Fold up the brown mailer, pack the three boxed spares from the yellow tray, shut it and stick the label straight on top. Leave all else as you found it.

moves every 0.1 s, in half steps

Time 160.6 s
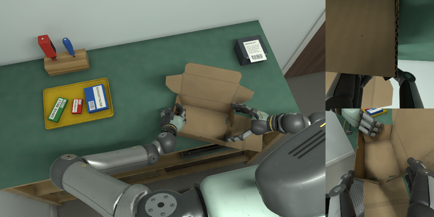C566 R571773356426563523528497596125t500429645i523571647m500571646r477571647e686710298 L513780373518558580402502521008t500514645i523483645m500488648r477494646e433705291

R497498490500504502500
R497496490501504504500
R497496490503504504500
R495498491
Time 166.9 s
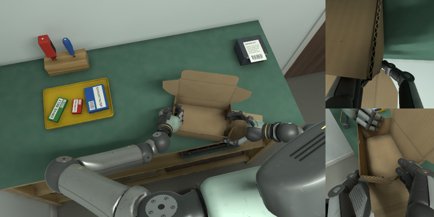C566 R569782353425560528531495595082t500446645i523550647m500546647r477557646e683716293 L511780374525556579404502529003t500511644i523487645m500490647r477495645e430702290

Lt500486493i500502499r500507498
hold
hold
hold
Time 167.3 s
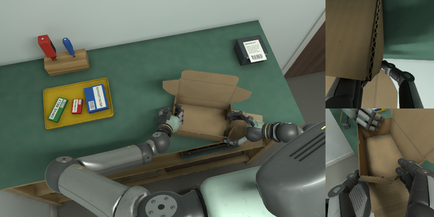C566 R569782353425560528531495595082t500446645i523550647m500546647r477557646e683716293 L511780374525556579404502529003t500511644i523487645m500490647r477494646e430702290

hold
L497522494
L497526494
L497528494
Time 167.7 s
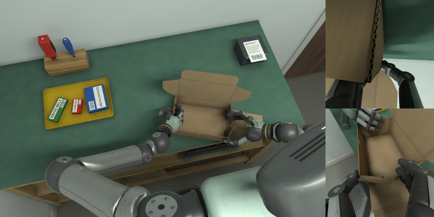C566 R569782353425560528531495595083t500446645i523550647m500546647r477557646e683716293 L511781374525556579404502529003t500511644i523487645m500490647r477493646e430703289

L497530494
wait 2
Rt500502500m500503500r500492501
R500504502t500507500i500497500m500501500r500489501
R501504504t500513500i500494500m500497500r500486501
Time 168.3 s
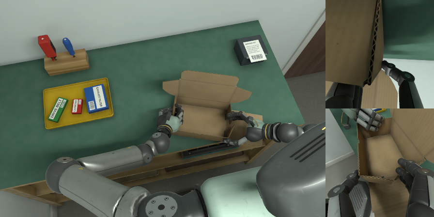C566 R569782353425560528531495595082t500446645i523550647m500546647r477557646e683716293 L511781374525555579404502529003t500511643i523487645m500490647r477493646e431703289

Rt500517500i500492500m500495500r500484501
Rm500497500
Rt500516499i500493500m500496500r500486500
Rt500512499i500494500m500496500r500491500
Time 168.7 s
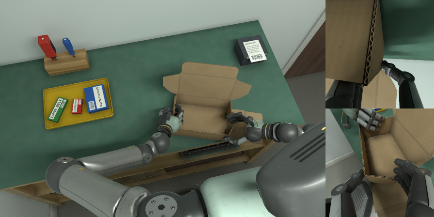C566 R569782353425560527531496595065t500458645i523542647m500541647r477542647e683716293 L511781374525555579404502529003t500511643i523486645m500489647r477493646e431703289

Rt500494500i500504500m500505500r500504500
Rt500489500 L497526494
Rt500488500r500507500
Rt500495500r500503500
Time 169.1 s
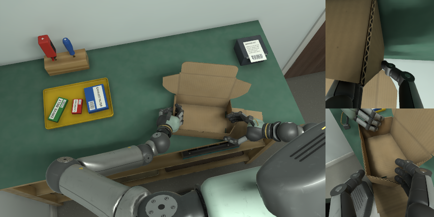C566 R569782353425560527531496595074t500453645i523544647m500545647r477545647e683716293 L511781374525556579404502529003t500510643i523486645m500489647r477493646e431703290

R498500500t500499500r500501500
Rt500502500 L498500500500500500500
hold
hold
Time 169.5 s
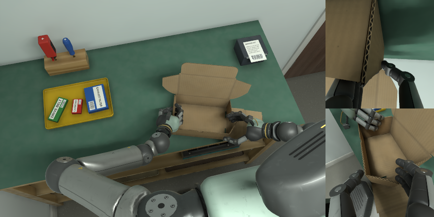C566 R569782354425560527531497595075t500452645i523545647m500545647r477546647e683716293 L511781374525555579404502529004t500510643i523486645m500489647r477493647e430703289

hold
hold
L502508498
L500512498
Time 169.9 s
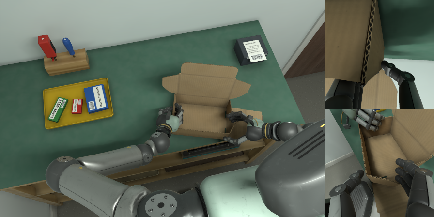C566 R569782354425560527531497595075t500453645i523545647m500545647r477546647e683716293 L511781374525555580404502529004t500511643i523486645m500489647r477493647e431703289

L499516496
R500500500 L499520496
L499524496
L499528496
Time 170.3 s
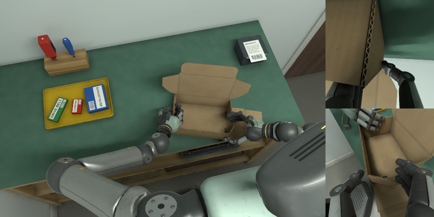C566 R569782353425560527531496595075t500453645i523545647m500545647r477546647e683716293 L511781374525554580404502529003t500510643i523486645m500489647r477492647e431704289

hold
hold
hold
R540498496
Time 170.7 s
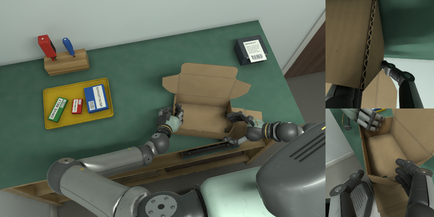C566 R570782353425560527531497595075t500453645i523545647m500545647r477546647e683716293 L511781374526554580404502529003t500510643i523486645m500489647r477492647e431704289

R576496492500496502500t500499500i500501500
R570496506502486510500
R547500527500480516500
R528502540499474520500
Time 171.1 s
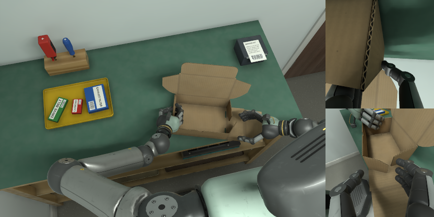C566 R584781356418553518521498598075t500452645i523546647m500545647r477546647e690706295 L511781374525554581404502529003t500510643i523486645m500489647r477492647e431704289

R521504547499472522500
R517504546501470522500
R515504546501470520500
R510504549499470520500
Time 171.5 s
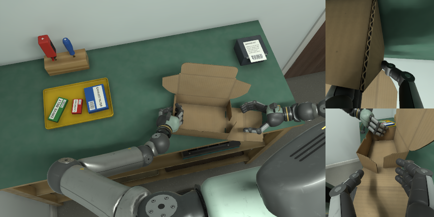C566 R588782366408539499499500600075t500452645i523546647m500545647r477546647e684711306 L511782374525554580404502529003t500510643i523486645m500489647r477491647e431704289

R504504550499468518500
R499504547498470514500
R494506541498474512500
R491504536496476511500
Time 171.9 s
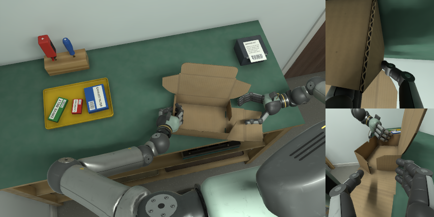C566 R587783374406527478478500597075t500452645i523546647m500545647r477546647e669713329 L511782375525554580404502529003t500510643i523486645m500489647r477491647e431704289

R490502530497480509500
R490502528499484506500
R487506522499486504500
R481500523500486502500e412482558
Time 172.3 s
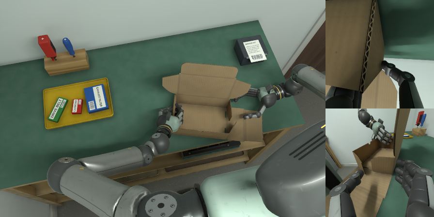C566 R585783380408521467467500594075t500452645i523546647m500545647r477546647e650709348 L511782375526554580404502529003t500510643i523486645m500489647r477491647e431704289

R451500514500490502500e425498536
R432502502500494502500
R454504489
R484502486
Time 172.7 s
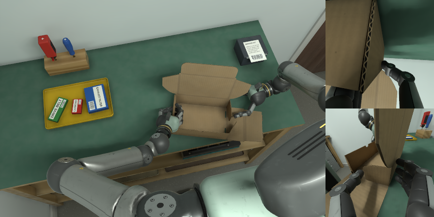C566 R575783380409521464463499593075t500452645i523546647m500545647r477546647e638709352 L511782375526554580404502529003t500510643i523486645m500489647r477491647e431704289

R500502486
R500500484
R497500482e528508484
R498500484i500498500e530506483
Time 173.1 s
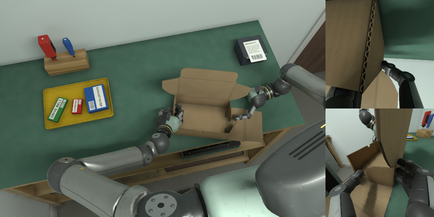C566 R575784377409521464463499593077t500452645i523548646m500547647r477546647e643711350 L511782375526554580404502529003t500510643i523486645m500489647r477491647e431704289

R498500484i500497500e524506484
R498500484e520504487
R496500488i500496500e509502493
Re500500498
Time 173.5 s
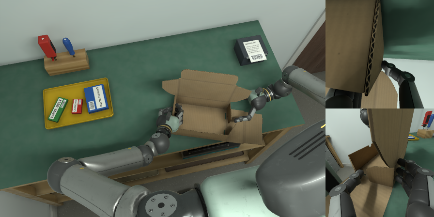C566 R575784375409521464463499593077t500452645i523548646m500547647r477546647e647712347 L511782375525554580404502529003t500510643i523487645m500489647r477490648e431704289

Ri500495501
hold
Lt500482491i500505498m500514494r500515493
Rm500498500 L499518494t500477487i500509497m500518493r500518492
Ri500495500 L499520494t500476486m500518492r500518491
Ri500494500 L499522494
L499528494
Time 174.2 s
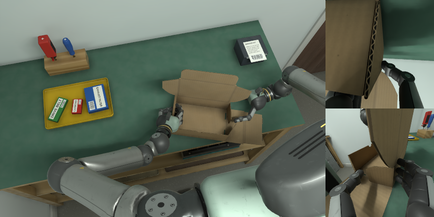C566 R575784375409520464463499593076t500452645i523547647m500546647r477546647e647712347 L511783375525554580404502529003t500510643i523488644m500489647r477490647e431704289

L499532494
R497500496 L499534494
hold
Ri500493501
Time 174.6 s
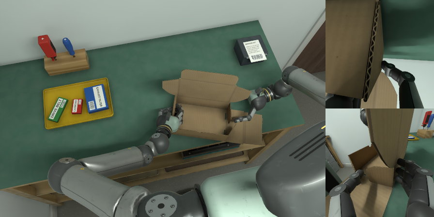C566 R575784375409521464463499593076t500452645i523547646m500546647r477546647e647712347 L511783375526554580404502529002t500510642i523487644m500489647r477490647e432705289

hold
Ri500493500
R506500501500500500500
R533500517500504498500i500493500
R557500526500508498500i500493500
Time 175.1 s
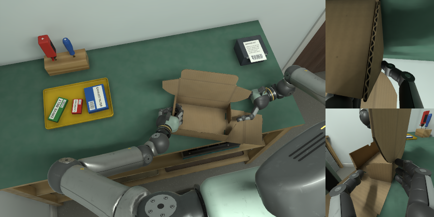C566 R580784378408521466466500594075t500452645i523542647m500545647r477546647e647711347 L511783375526554580404502529002t500509642i523487644m500489647r477490647e432705289

R556498508500512498500i500499500m500501500
R539498480499516496500i500504500e585516432
R527498467501520492500i500505500e604526399
R516494471503522491500e591522395
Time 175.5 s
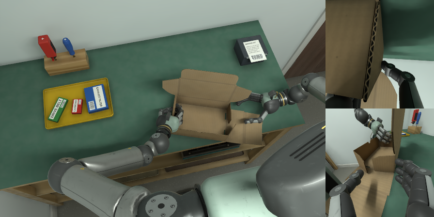C566 R587783374406525478477501597076t500452645i523544647m500546647r477546647e663713335 L511783375526554580404502529002t500509642i523487644m500489647r477490647e432705289

R510494472503524491500e579510397
R505494465502528490500e578500387
R504492457502532490500e571492384
R501490451501534494500
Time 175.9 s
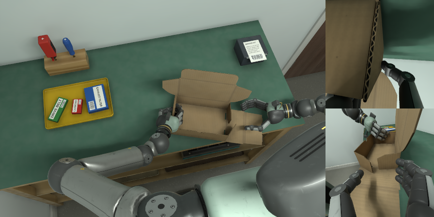C566 R589782366406533499499500600076t500452645i523545647m500546647r477546647e679714311 L511783375526554580404502529002t500509642i523487644m500489647r477490647e432705289

R496488448499534496500
R492488445500536498500
R490488451500532500500
R494492473500518502500
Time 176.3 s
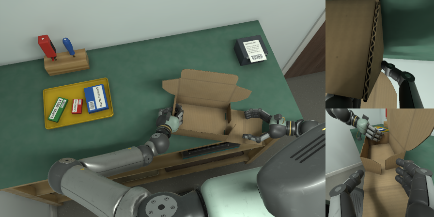C566 R587779355409535521522499598076t500452645i523545647m500546647r477546647e688710290 L511783375526554580404502529002t500509642i523487644m500489647r477490647e432705289

hold
hold
hold
hold
hold
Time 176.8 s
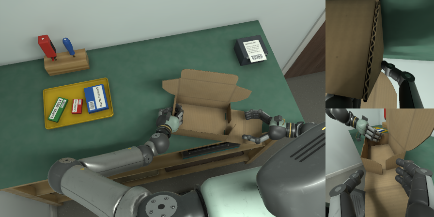C566 R587779355409534522523499597076t500452645i523545647m500546647r477546647e688709288 L511783375526554580404502529002t500509642i523487644m500489647r477490647e432705289

R498502502
R496504503
hold
hold
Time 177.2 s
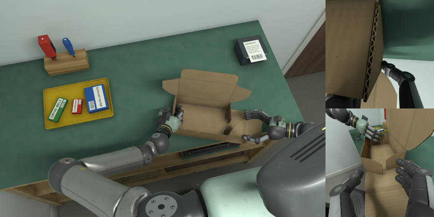C566 R587780355408534522523499597076t500452645i523545647m500546647r477546647e688710288 L511783375526554580404502529002t500509642i523487644m500489647r477490647e432705289

L499526494
L499518494
L499510496
L500504498t500482491i500506497m500514494r500514494
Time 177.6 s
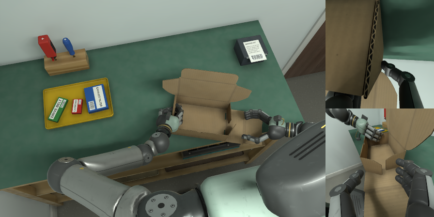C566 R587780356409534522523500597076t500452645i523545647m500546647r477546647e688710288 L511783375525555579404502529003t500510642i523487645m500489647r477490647e431704289

L500502498t500494497i500502499m500505498r500505498
Lt500501500i500500499m500499500r500499500
Li500500499
Li500499500r500499500
Lt500501500m500500499
Lt500503500i500497501m500497500r500497500
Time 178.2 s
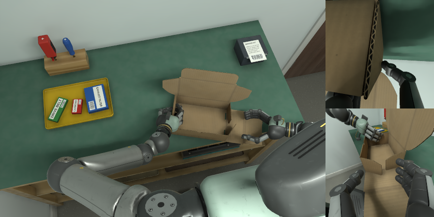C566 R587780356409534522523500597076t500452645i523545647m500546647r477546647e688710288 L511783375525556579404502529007t500512643i523485645m500487647r477488648e431704289

Lt500508501i500493501m500492499r500493499
Lt500510501i500490501m500492499r500492499
Lt500507502i500490502m500495500
Li500492501r500497500
